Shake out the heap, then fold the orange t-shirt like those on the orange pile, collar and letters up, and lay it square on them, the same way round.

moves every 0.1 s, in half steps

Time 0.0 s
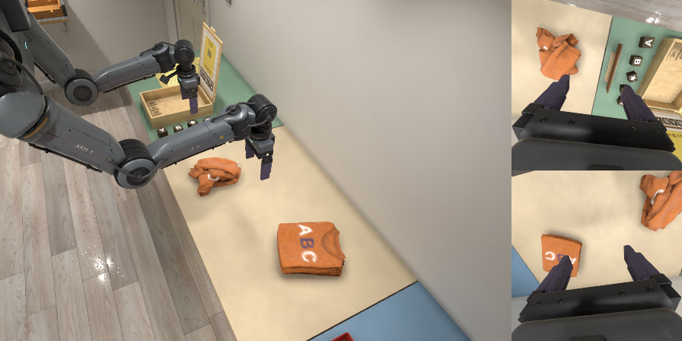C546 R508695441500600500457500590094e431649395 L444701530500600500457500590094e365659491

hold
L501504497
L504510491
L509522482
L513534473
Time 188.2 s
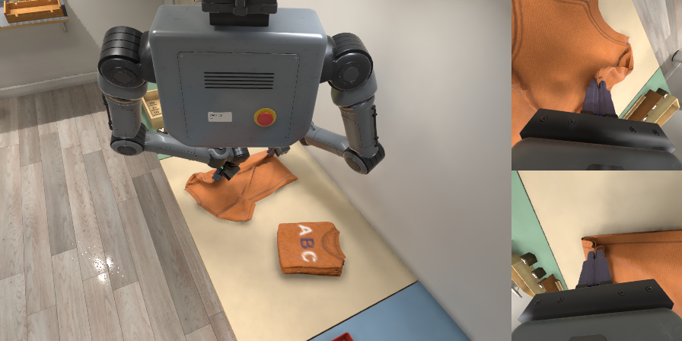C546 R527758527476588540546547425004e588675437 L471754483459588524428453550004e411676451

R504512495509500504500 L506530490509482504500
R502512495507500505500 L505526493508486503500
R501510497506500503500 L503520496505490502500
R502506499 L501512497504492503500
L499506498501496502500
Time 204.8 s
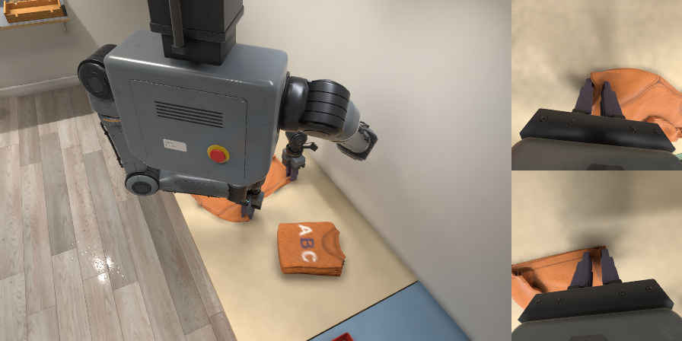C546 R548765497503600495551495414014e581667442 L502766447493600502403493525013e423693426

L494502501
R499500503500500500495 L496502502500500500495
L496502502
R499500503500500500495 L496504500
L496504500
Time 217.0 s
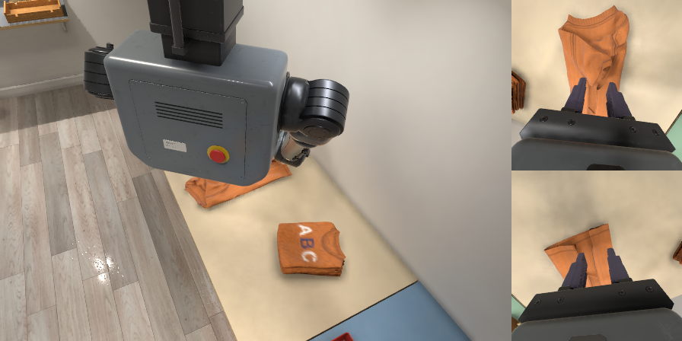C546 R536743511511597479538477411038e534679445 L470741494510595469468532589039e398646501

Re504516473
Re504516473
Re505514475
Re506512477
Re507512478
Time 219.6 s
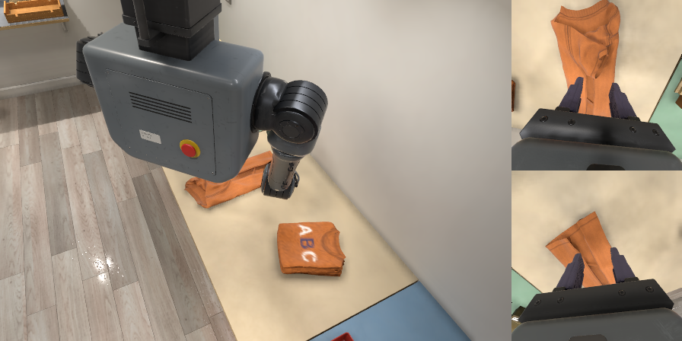C546 R532735503503599490516489402049e523689421 L474733497504599486471514595049e402641517

B506545435
B506548430
B506551426
R500500500 B507553424
B507554423
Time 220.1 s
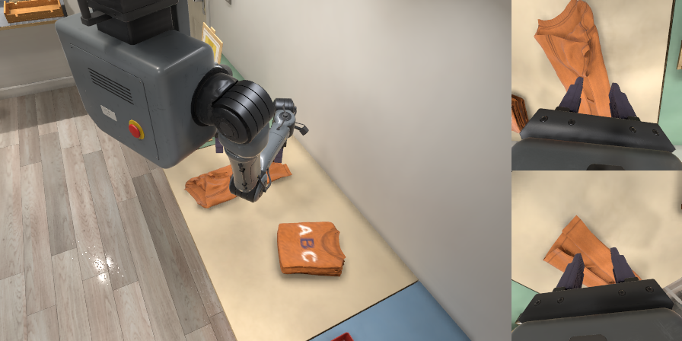C546 R532735496500599489488489401049e501689419 L474733506500599486498514599049e411641544

L501498502 B507552424
B506550427
B506546433
B505542439
B504537447
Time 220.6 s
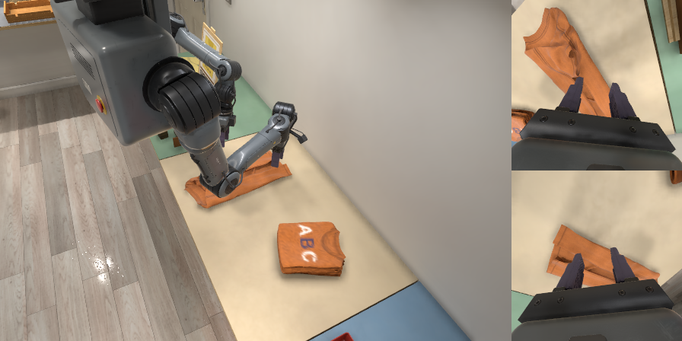C546 R530735489497599490463489408049e480689423 L477733514497599486524514596049e427641568

B503530456
B502523466
B501516476
B500509487
hold
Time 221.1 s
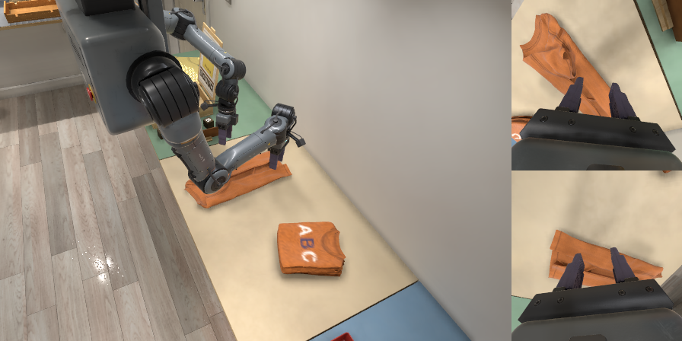C546 R529735487496599490454489412049e471689426 L479733517495599486533514593049e435641577

hold
hold
hold
hold
R501500502500502500500 L506500503500502500500
R505500504503504501500 L514502506501506497500
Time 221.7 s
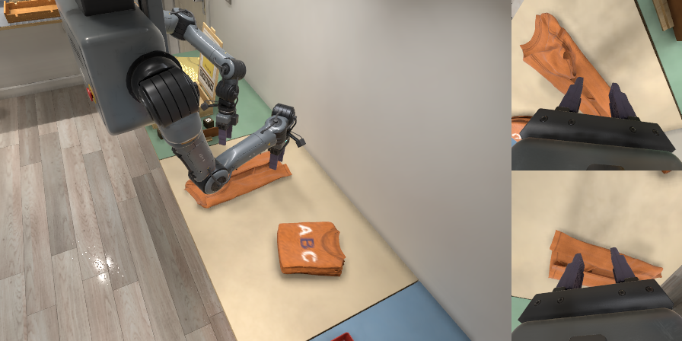C546 R529735487496599490454489412049e472689426 L479733517495599486534514593049e435641577

R508502507504508500500 L526504511503512494500
R512502510504512500500 L537506515503518494500
R515504515505514502500 L548508518505522493500
R518506518507516501500 L554510521506524490500
R516510518507516501500 L554512521506526490500
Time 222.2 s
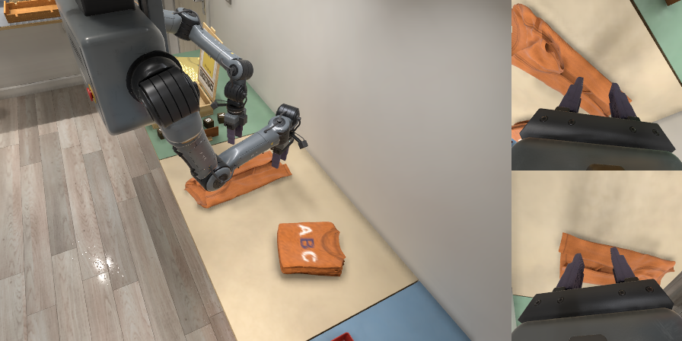C546 R533736490495600495444493417049e473688429 L490735521500600491550508586049e440640574

R514512518507516501500 L552516518504526491500
R516514518507516501500 L554518517506524490500
R517516520507516501500 L554518517505524488500
R516516521507516501500 L556518516505526488500e523492483
R516518521507518501500 L552520518506526490500
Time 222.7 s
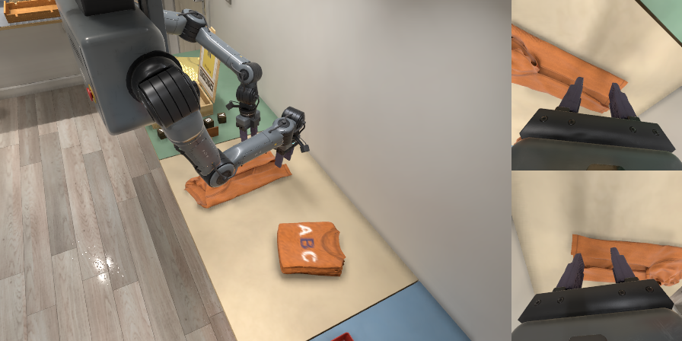C546 R537741495493600503432497427049e476686432 L505740526507600495570499571049e446639569

R517518520507518501500 L553520515506526490500
R516520518505516502500 L549522513504524491500
R515522519502514504500 L548524511500516500500
R514524522496514505500 L546528510494510510500
R514528522494514505500 L547530507491508514500
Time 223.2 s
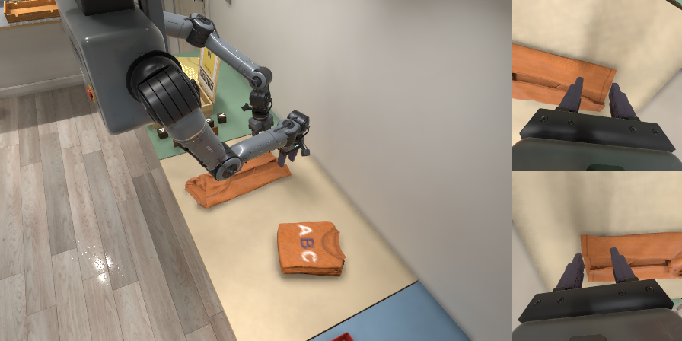C546 R541747501491599506422496438049e481683436 L519747530508599494582497557049e455640560

R513530520493514508500 L541534506492506515500e556510408
R510528515494510505500 L530530502493504513500e552508405
R509520513495508503500 L522524504496502509500e540516404
R506518511497506504500 L517520507497500508500e528524390
R505516509499504503500 L515518503498500505500e518526400
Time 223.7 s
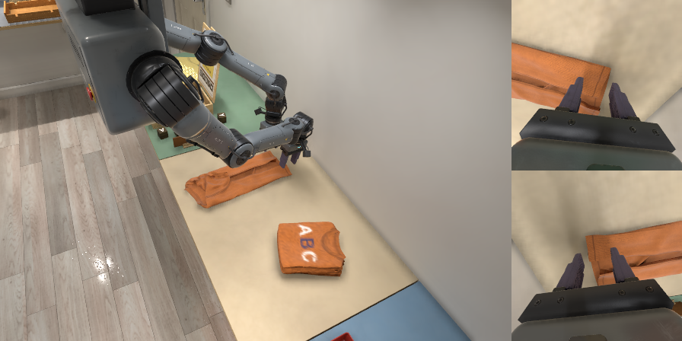C546 R544754506486599502417489446049e490676443 L526755531496599487584511553049e467645532

R505512504498504501500 L519506501499502503500
L513498502
R499502503 L505498502500500500500
hold
hold
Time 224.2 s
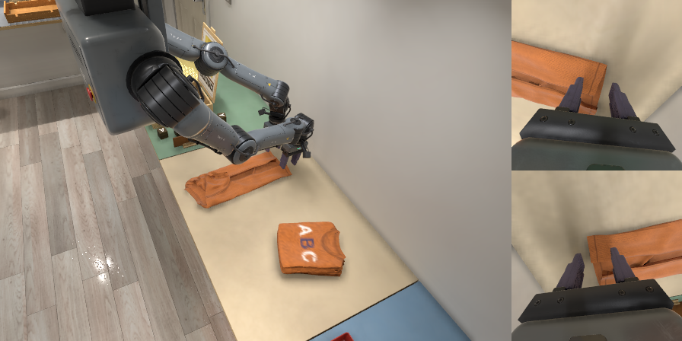C546 R544755506485599501416488448049e492675444 L529755531494599486584512552049e468648523

L500502500
R500508500e501508502 L500510500e499514494
R500524500e501524502 L500524500e500528496
R499534498e500536500 L499534498e500536500
R500532500e500536500 L500534500e501534502
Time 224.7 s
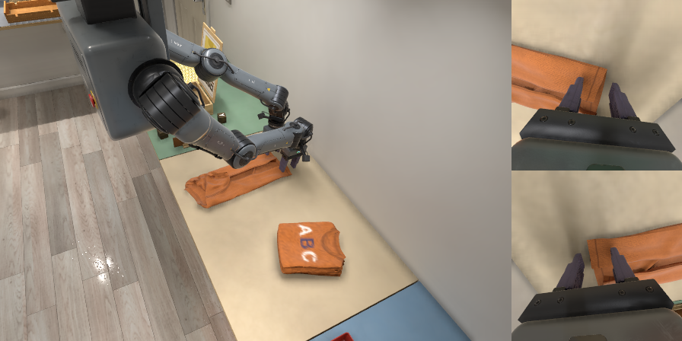C546 R544761506485599501416488448049e492679444 L529761531494599486584512552049e467653522

R500522500e501524502 L503522501e500524500
Re501510502
hold
hold
hold
R500502500 L497504499
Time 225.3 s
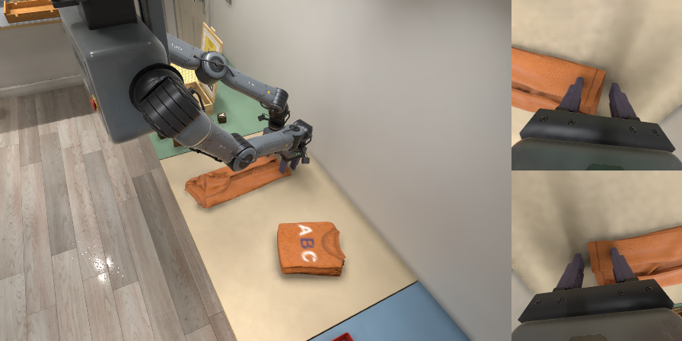C546 R544763506485599501416488448049e491682444 L529763531494599486584512552049e468656522

R502506499 L500506500e499498507
R502510499 L500510500e499500507
R503512501499502503500 L499512503e498504505
R502512499 L497512499498500501500e501494515
R500508500500500500493 L497506499498500501494e505482527
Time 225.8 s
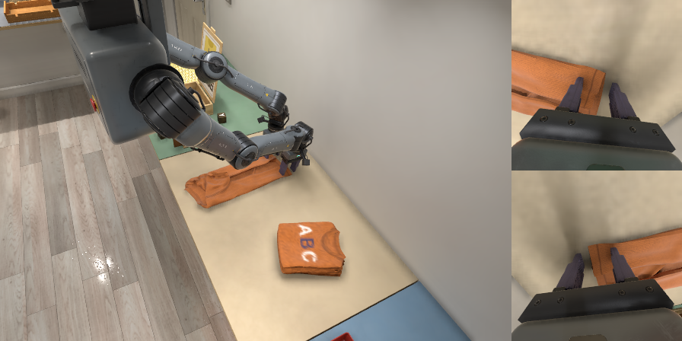C546 R545765506484599501415487448049e493681445 L529765530494599486584512552049e467655524

R497504499 Le502488517
R495504498500500500487 L496504497500500500487
R494504497 L494504497
R491504496500500500479 L494504497500500500487
R491504496 L493502495
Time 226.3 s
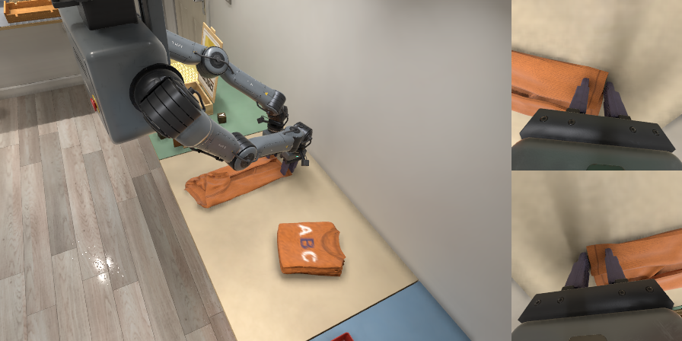C546 R544766506485599501415488448029e492682444 L528766530494599486584512552029e468653527

R493502495500500500490 L493502495500500500490
R493502495499500503490 L493502495500500500490
R494502497499500503493 L494502497500500500493
R494502497500500500500 L494502497
R493502495500500500490 L495502498500500500494
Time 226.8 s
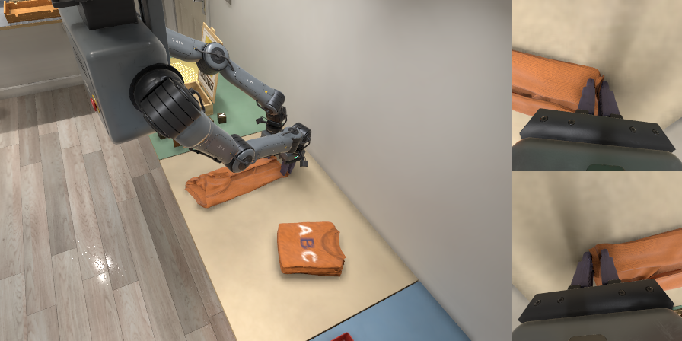C546 R543766505485599501415487448019e490683443 L527766529494599486584512552013e468651530

R493502495 L492504497e498506501
R496502497500500500495 L494504497e497508499
R494502497500500500495 L491504496e499504503
R493502495 L491504496e499504503
Le498504501
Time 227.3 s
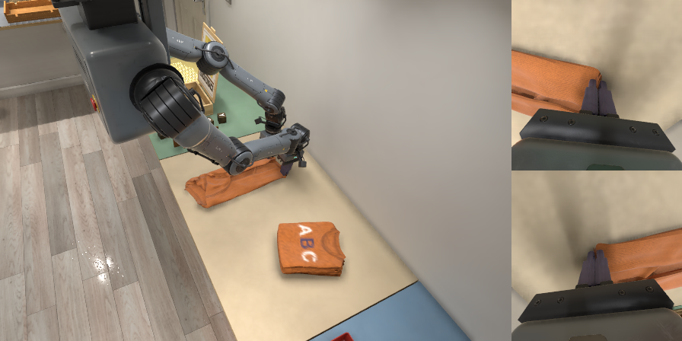C546 R541766504485599501415487448004e489685442 L526766529495599486584512552006e468651531

hold
R499502498500500500490
hold
hold
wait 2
R496500497 L495500498
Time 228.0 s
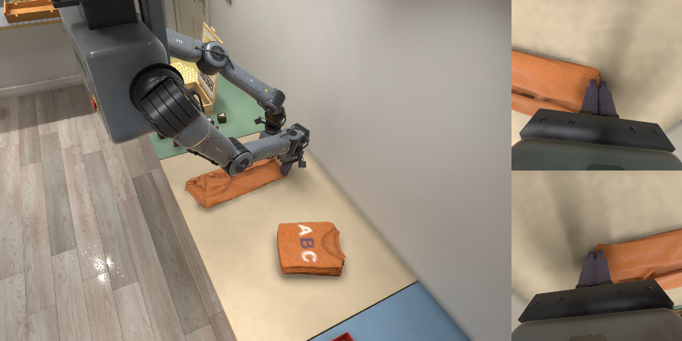C546 R541766504484599501415487448004e489685442 L526766529495599486584512552006e468651532

R494494497 L492496497
R493484495501500497500 L489486497e497486533
R491476496 L490476494501502497500e494478548
R487470493501502497500 L490470494503502496500
R488466495503502496500 L487466493503502496500
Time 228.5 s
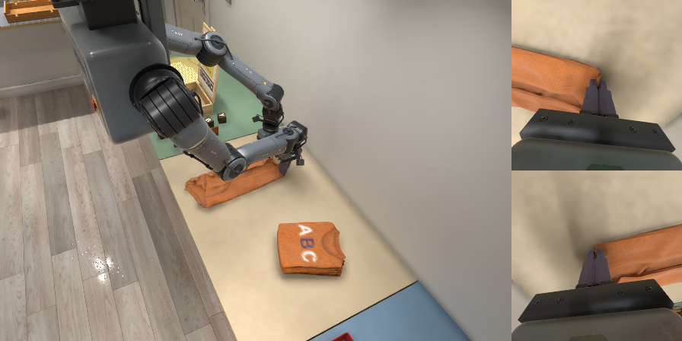C546 R539761503486599502415489449003e483689439 L523761527496599487585510552005e466646542

R487470493503502496500 L486468491503502496500
R488474495501500497500 L490472494
R493482495501500497500 L494480497
R498490496 L496488497499500498500
R499496498
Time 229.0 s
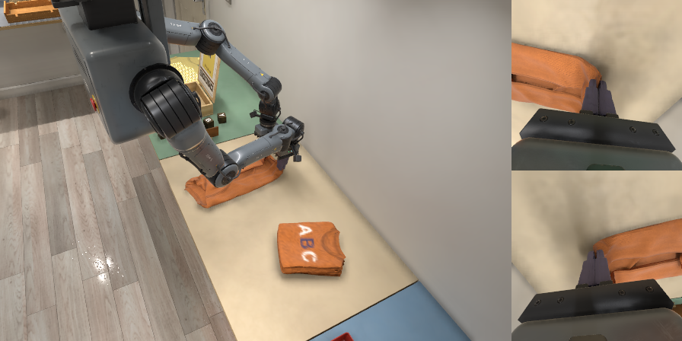C546 R536754501489599504414493449003e478692436 L521754526498599488586507551005e464641550

L498500501
hold
hold
hold
Le494516501
Le487530505
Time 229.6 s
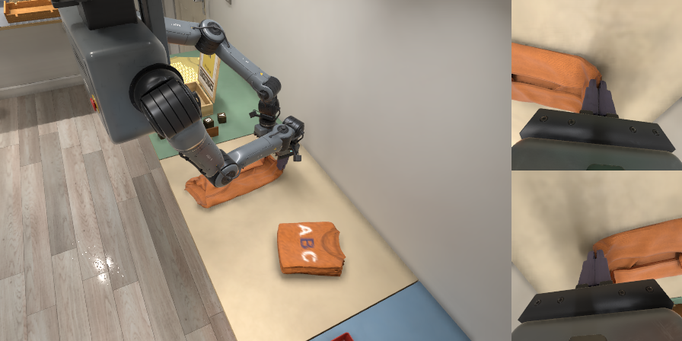C546 R536754501489599504414493449003e478691436 L521754526499599488586507551005e463642551

L500500500e481540503
Le482542500
Le483540498
Le484540495
Le483538493
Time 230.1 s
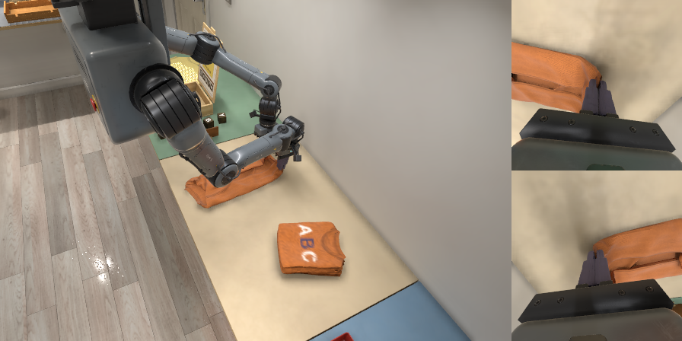C546 R536754501489599504414493449003e478692436 L521754526498599488586507551005e458653551

Le484536490
Le485534488
Le484534486
Le485534485
Le484534483
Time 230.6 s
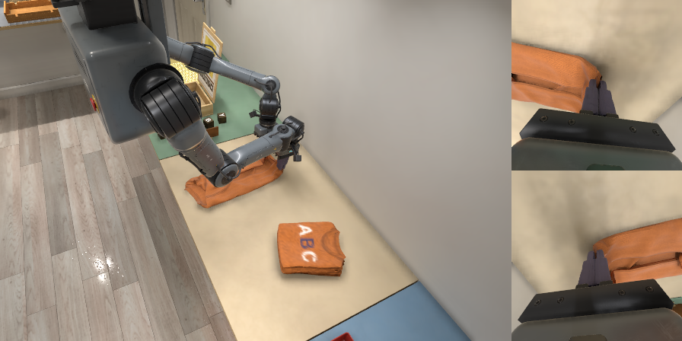C546 R536754501489599504414493449003e478692436 L521754526498599488586507551005e454662548

Le486532482
Le487530480
Le486530478
Le485528476
Le487528475
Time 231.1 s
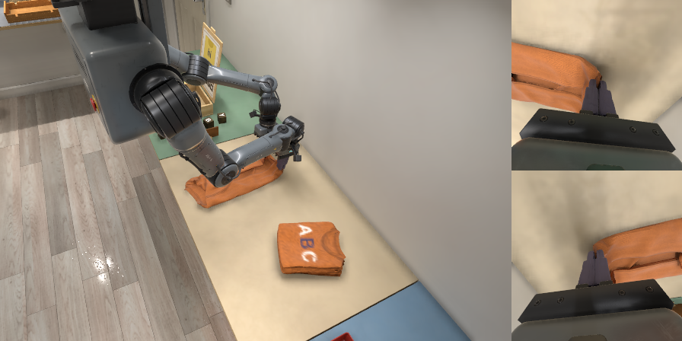C546 R536754501489599504414492449003e478692436 L521754526498599488586508551005e450671542

Le486528473
Le485528472
Le484528470
L500500500502500499500e483528468
Le482528466
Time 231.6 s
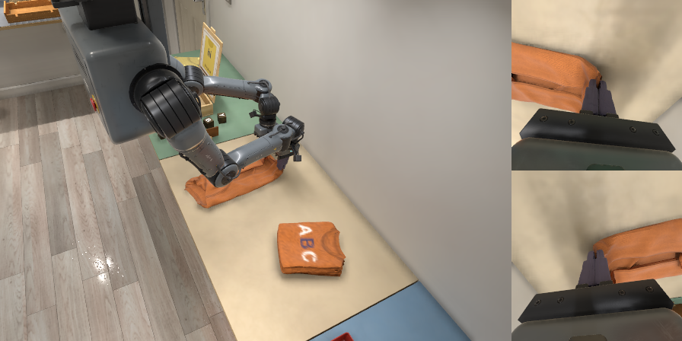C546 R536754501489599504414493449003e478692436 L521754526498599488586507551005e446678534

Le483526464
Le483522468
hold
hold
L501500502
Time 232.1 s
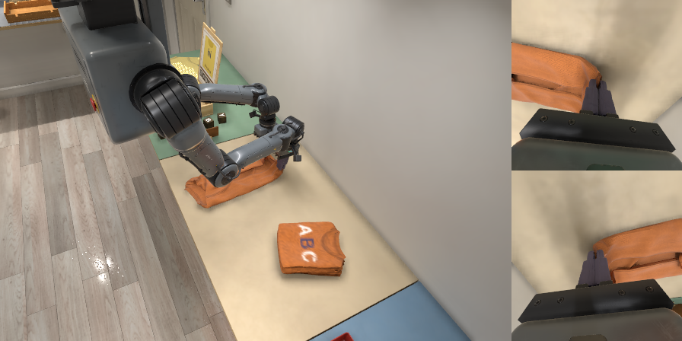C546 R536754501489599504414493449003e478692436 L520754526498599489586507551005e443682528

hold
hold
R496496497501500497500 L497496499502500499500
R494490497503500496500 L494490497503500496500
R487482493505500493500 L488482490504500491500e468528474
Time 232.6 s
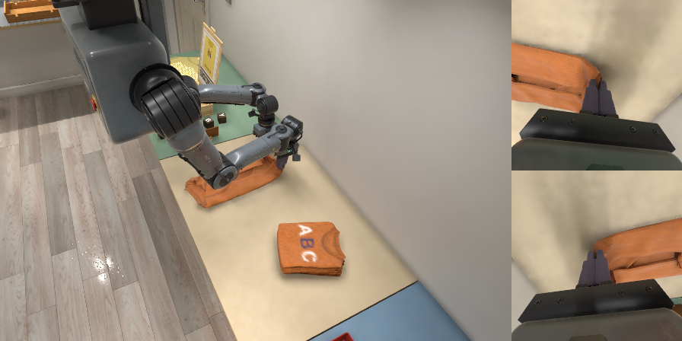C546 R535753501491599505414495449003e477692434 L520753525501600490586504551005e442683527

R481476490507500487500 L483476489507500487500e454538459
R476472485508500485500 L477472487509500486500e445540454
R474468484510500484500 L475468486511500483500e438538458
R474468484510500481500 L472468485510500481500e432534470
R471470484510500481500 L469470484511500483500e431530484
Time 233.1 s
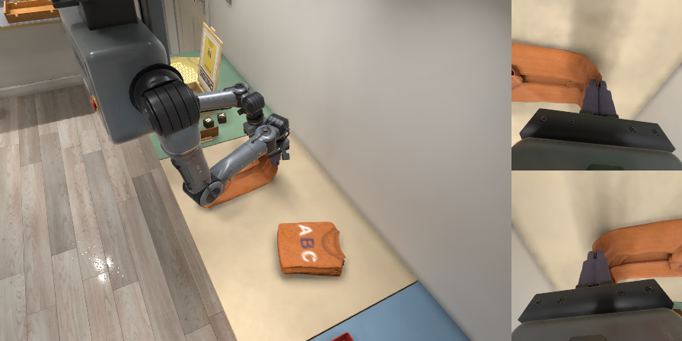C546 R529744497508599514415514450003e467698422 L513744521517599499585486551005e426694517

R468472483511500483500 L471472484511500483500
R468476483510500484500 L470476482510500484500
R468480483509500486500 L467480481509500486500
R467480479508500489500 L467480479507500487500
R464480478508500489500 L464480478506500490500
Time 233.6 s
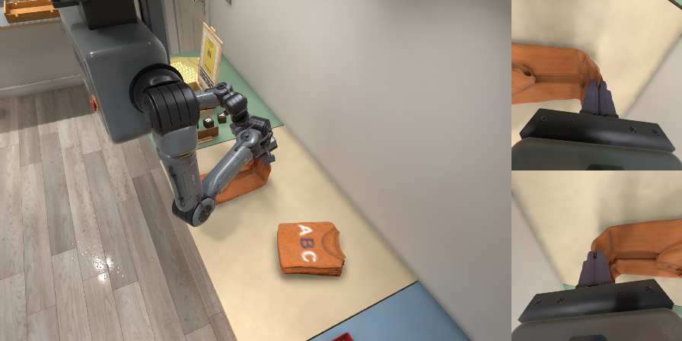C546 R519737491521595523418530452003e461700405 L504737516530595508582470549005e409699520

R462480479505500488500 L462482479506500490500
R462482479505500488500 L464482478506500490500
R462484479506500490500 L462484479506500490500
R461488477506500490500 L463488477505500488500
R462492479506498490500 L463492477505500488500
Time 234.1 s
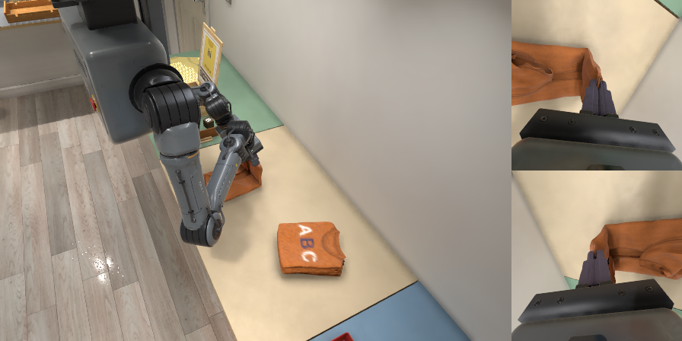C546 R508733485531591528421541454003e470697384 L493733510540591514578459547005e397697532

R462496479507498492500 L462496479504500491500
R459500478506500495500 L461502477503502494500
R457504478503500494500 L460506476503502494500
R460506480503500494500 L461508477502500495500
R465510480503500496500 L465510480503500496500
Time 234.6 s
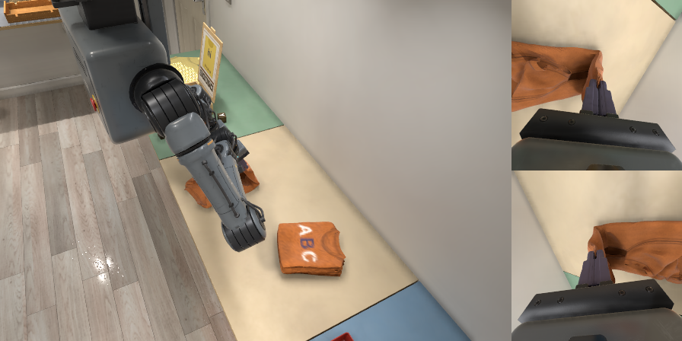C546 R498734479537587532424548456003e498683374 L482734503546587517575452545005e398687555

R460512480503500496500 L464512478503500496500
R459512481503500496500 L464514478503500496500
R467512481503500496500 L467514481502500495500
R459516478501498497500 L467516479502500495500
R461518477500500496500 L462518479
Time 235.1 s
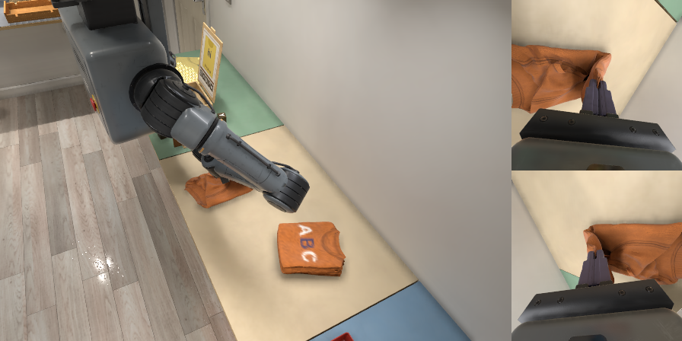C546 R487738473540585534426552457003e524665391 L473738497550584519573447544005e414676567

R465520480501500497500 L462520479502500499500
R462524479501500497500e519476585 L462524479
R466528477501500497500e508484584 L467528479502500499500
R467528481e495496573 L467530481
R465530480499500498500e487508561 L465532480502500499500e541502474
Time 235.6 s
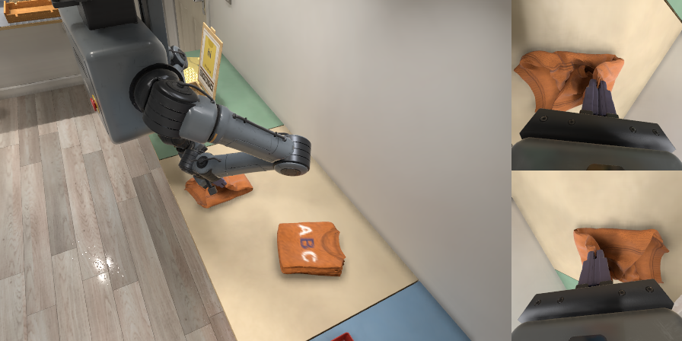C546 R478745467542584535427554458003e529658416 L463745492551583521572445543005e426673564

R466532482501500497500e482512557 L465534480501500497500e536506470
R469532484e480516544 L470532482e532506470
R470532482e478522527 L470532482
R470532482e477526517 L471532484
R472530485e477526512 L474530484
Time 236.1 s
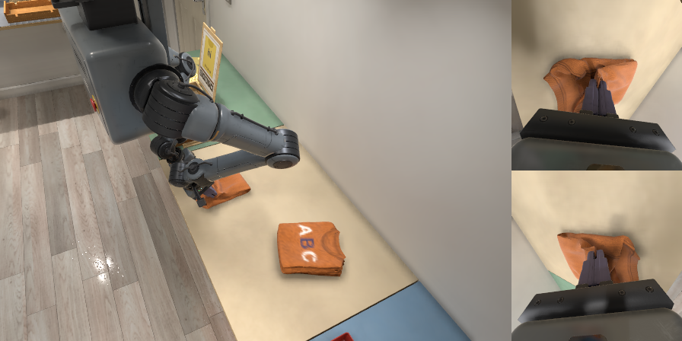C546 R469754462543583536428555458003e524663427 L455754487552583521571444543005e435675556

R481522490e483520507 L481522490
R489516492e488514502 L487516493
R495508496e493508499 L494510497
R497502499e496504500
Re497502499
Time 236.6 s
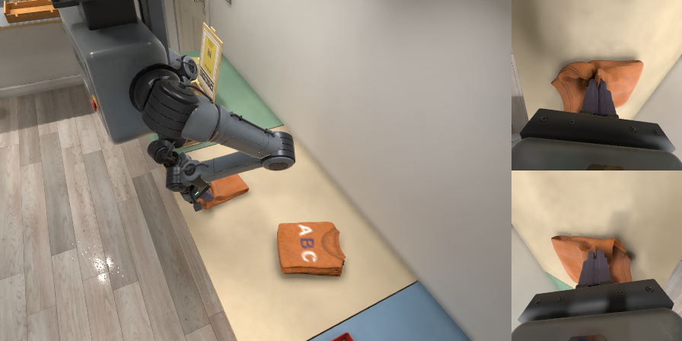C546 R467757461543583535428555458003e521666428 L452757486552583521571444543005e437676552

hold
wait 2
R499500498 L497500499
R496500497 L494500497
R494500497501498497500 L490500494
R491502496 L486500491500498500500
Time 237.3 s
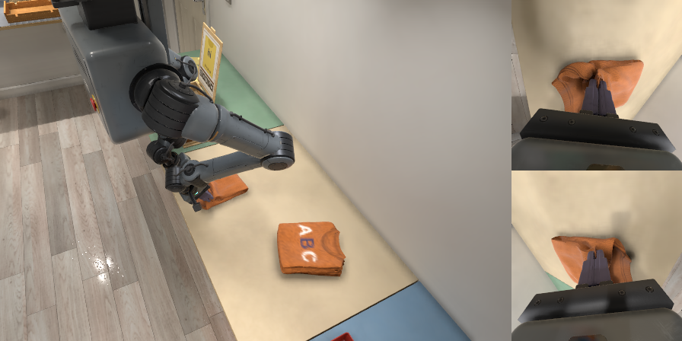C546 R466757460543583536429556458003e520666429 L451757485552583521571444543005e437676552

R490502494500496500500 L484502490
R488500490 L483502489500496500500
R489500492500498500500 L486500490
R490502494500498500500 L485502492
R494502497500498500500 L490502494500498500500
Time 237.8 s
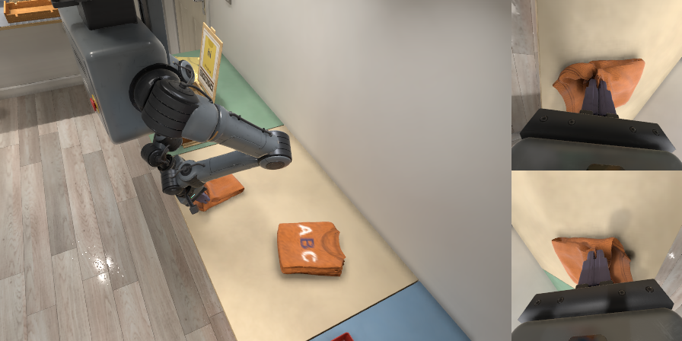C546 R463757459542583537430556456003e519667431 L447757482552583522570444545005e434679550

R496500497 L495500496
L496500497
hold
hold
hold
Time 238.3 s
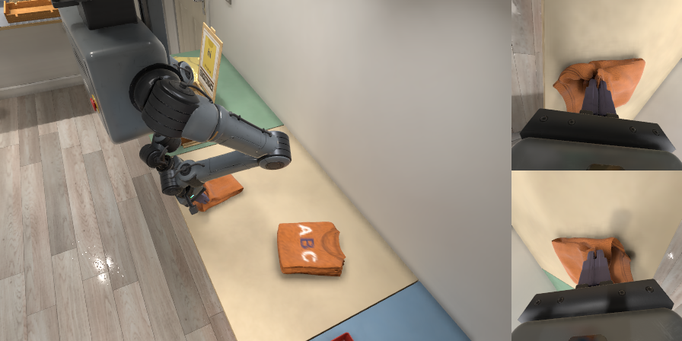C546 R463757458542583537430556456003e518668431 L446757482551583522570444545005e433680549

R500492500e500494496 L500490500e498492501
R500476500e500480496 L500476500e498478501
R500460500e500466496 L500462500e496466502
R500450500e503460494 L500450500e494460505
R500454500e503458496 L500452500e494460505
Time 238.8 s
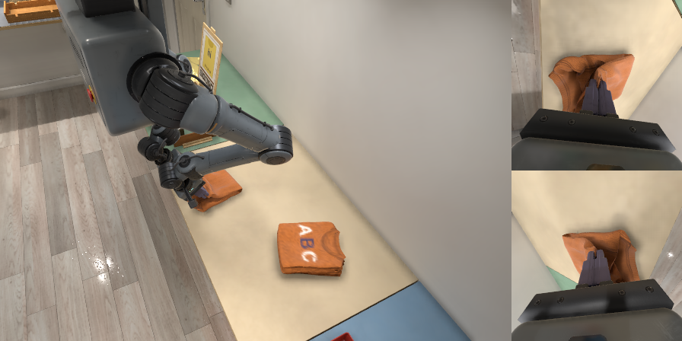C546 R463748458542583537430555456003e519661429 L446748481551583522570445545005e432674550

R500460500e500460500 L501458502e498462501
R500462500e498460501 L501462502e500460500
R500460500e500460500 L500460500e500460500
R500460500e500460500 L500462500e502460499
R500470500e497462506 L500472500e508460494
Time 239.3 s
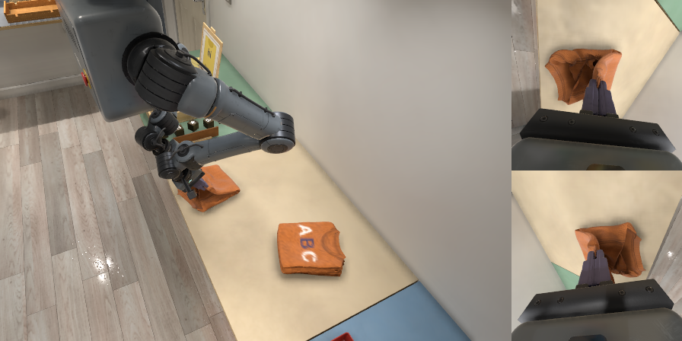C546 R463737458542583537430555456003e519650429 L446737482551583522570444545005e432663550

R500486500e493476508 L500486500e510472493
Le504490495
hold
hold
hold
hold
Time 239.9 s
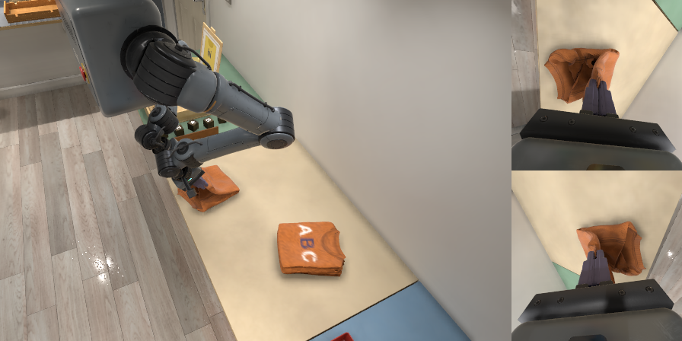C546 R463736458542583537430555456003e518647430 L446736482551583522570444545005e433659549

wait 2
R503500501 L503500501 B499500500
R504500503 L504500503 B498500500
R504500503 L504500503 B497500500
R506500503 L506500503 B497500500
R508500503 L509500504 B496500500
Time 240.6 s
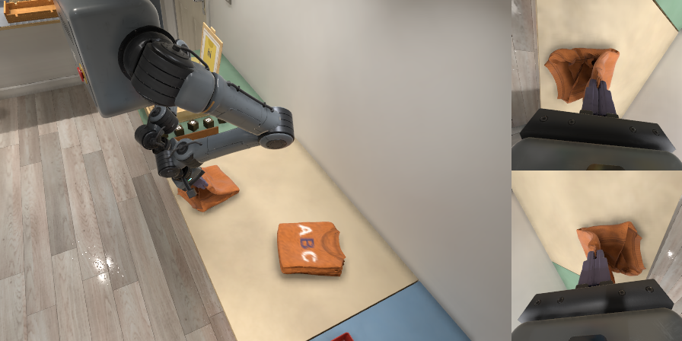C546 R463736458542583537430556456003e518646429 L446736482551583522570444545005e432658549

R509500504 L510500506 B495500500
R507500505 L507500505 B494500499
R511500508 L510500506 B494500499
R514500509 L513500507 B493500500
R515498508 L514500509 B492500500
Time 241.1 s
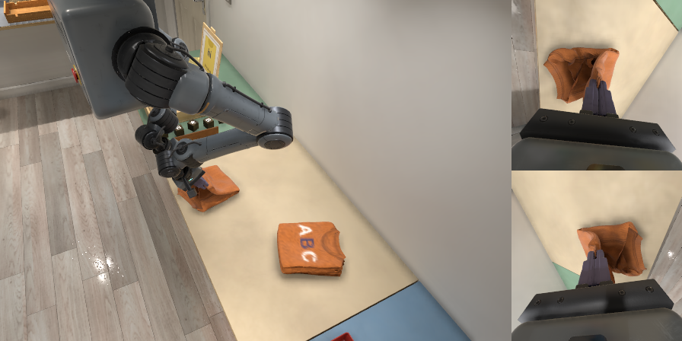C546 R463736458542583537430556456003e517645427 L446736482551583522570444545005e431657548

R513498507500498500500 L514500509 B492501500
R514500509 L515498508 B491501499
R517500511 L516498510 B491500499
R518500509 L516500510 B490500499
R521500509 L521500509 B489500500
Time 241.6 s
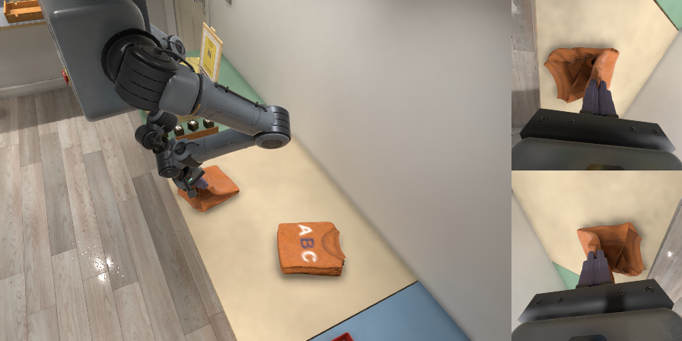C546 R463736458542583537430556455003e514642424 L447736482552583522570444545005e428655548

R521500514 L520500512 B488501500
R520500512 L519500510500498500500 B488501499
R522500511 L523500513 B488500499
R523500513 L523500513 B487500499
R525500514 L523500513 B486501499
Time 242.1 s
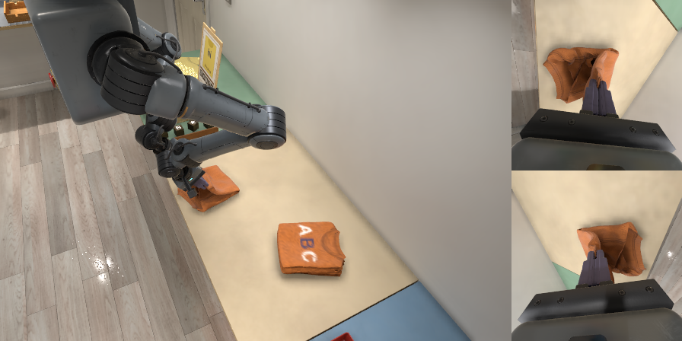C546 R463736458542583537430556455003e511638420 L446736482552583523570444545005e424652547

R524498515 L521500514 B486501499
R525498514 L525500514 B486500499
R527500513 L528498515 B485500499
R526500516500498500500 L526500516 B485501499
R525500518 L524500517 B484501500
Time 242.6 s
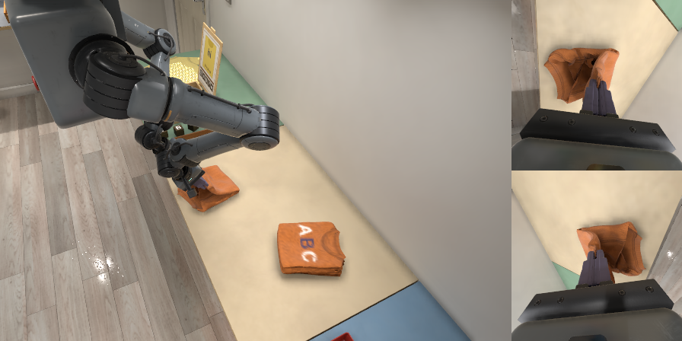C546 R463736459542583537430555455003e506635414 L446736482551583522570444545005e420648545

R529500516 L529500516 B484501500
R527500513 L528500515 B484500499
R529498516 L529500516 B484500499
R529500516 L529500516500498500500 B483501499
R529500516 L528500515 B483501499
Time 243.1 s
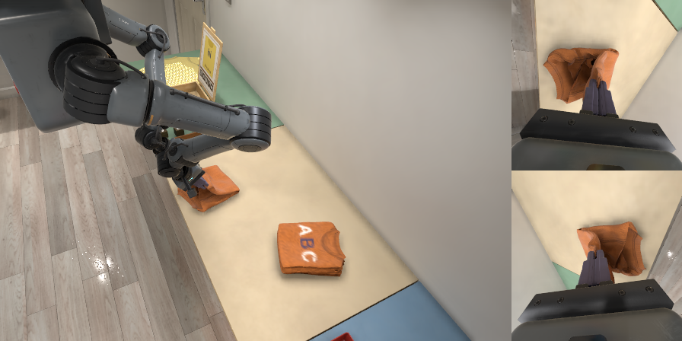C546 R463736458542583537430555455003e501631408 L446736482551583523570444545005e415644543

R530500518 L527500517 B483501499
R532500517 L532498517 B483501499
R530500518500498500500e506482508 L530498518 B483501499
R527500517 L527500517 B483500499
R532498517 L529500516 B483500499
